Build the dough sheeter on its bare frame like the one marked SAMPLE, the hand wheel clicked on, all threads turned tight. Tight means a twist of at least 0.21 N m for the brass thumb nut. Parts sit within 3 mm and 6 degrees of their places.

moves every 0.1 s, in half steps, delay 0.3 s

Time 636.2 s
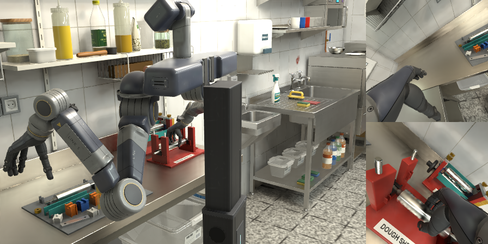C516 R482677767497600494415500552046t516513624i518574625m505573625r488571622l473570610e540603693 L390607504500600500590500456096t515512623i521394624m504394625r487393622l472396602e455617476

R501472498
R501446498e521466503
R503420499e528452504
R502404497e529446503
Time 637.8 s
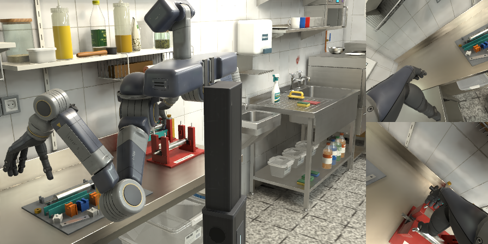C516 R461643741497600496416500555051t515514624i521580625m504580625r487580621l473582610e551574693 L389607504500600500590500456096t515512623i521394624m504394625r487393622l472396602e455617476

R457570443500504500500
R467580453
R479580469502502501500e477568500
R491570483
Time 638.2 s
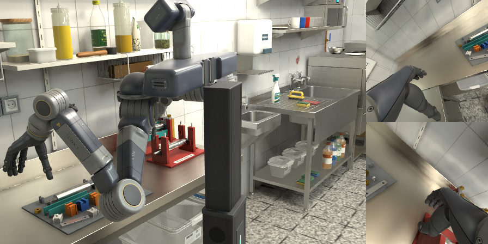C516 R448653725497600496417500556051t515514624i521580625m504580625r487580621l473582610e544576698 L389607504500600500590500456096t515512623i521394624m504394625r487393622l472396602e455617476

R500542493
hold
R502498501
hold
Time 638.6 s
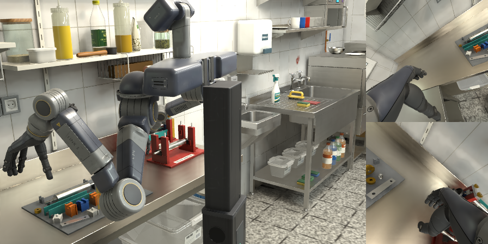C516 R443670718497600497418500557051t515514624i521580625m504580625r487580621l473582610e539590698 L389607504500600500590500456096t515512623i521394624m504394625r487393622l472396602e455617476

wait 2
R502500501
R503500502
R502500501
hold
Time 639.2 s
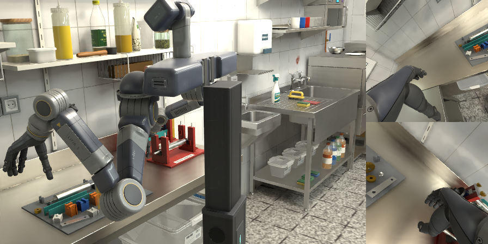C516 R442672718497600497418499557051t515514624i521580625m504580625r487580621l473582610e538592698 L389607504500600500590500456096t515512623i521394624m504394625r487393622l472396602e455617476

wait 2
Rt500500501i500501501
Rt500494502i501508502m500504501r500494499l500499500
Rt500485501i501515501m501513501r501474487l502483498
Rt500478499i502522499m502521501r502463468l505463483
Rt500480497i502516498m502522499r502468453l506460462
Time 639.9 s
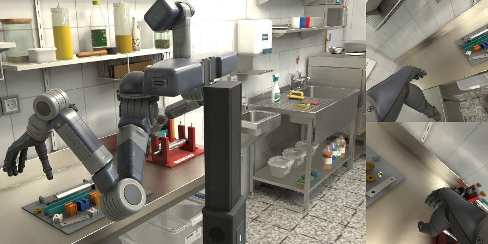C516 R442672719497600497418499557051t515513624i521580625m504580625r487580621l473582610e538592698 L389607504500600500590500456096t515512623i521394624m504394625r487393622l472396602e455617476

Rt500488498i502511498r502487461l504476455
Ri501504499m501507499r501497477l502493470
hold
Rr500499497
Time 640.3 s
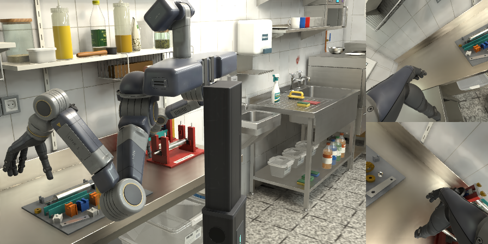C516 R442672719497600497418499558093t515493624i523602625m505599626r489543590l478545593e538592698 L389607504500600500590500456096t515512623i521394624m504394625r487393622l472396602e455617476

R500496496t500504501i500496501m500496500r500500498l500501497
R484480477t500511501i500488501m500488500
R465466452t500511501i500488501m500488500
R448466430500502500500t500513500i500488500m500488500l500500499e463520508
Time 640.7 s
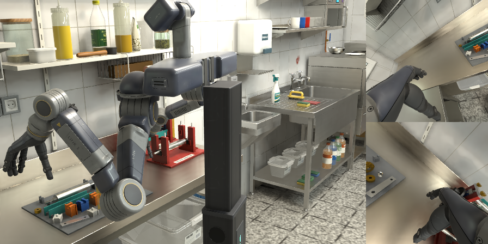C516 R442672719497600497418499558096t515488623i524606624m506606625r490540567l479538563e538592698 L389607504500600500590500456096t515512623i521394624m504394625r487393622l472396602e455617476

R437476417t500512500i500489500m500488500e441530510
R433486412501502498500t500512500i500489500m500488500e430538508
R431490411503504499500t500514500i500489500m500488500e418540506
R431492411t500512500i500489500m500488500e411536502
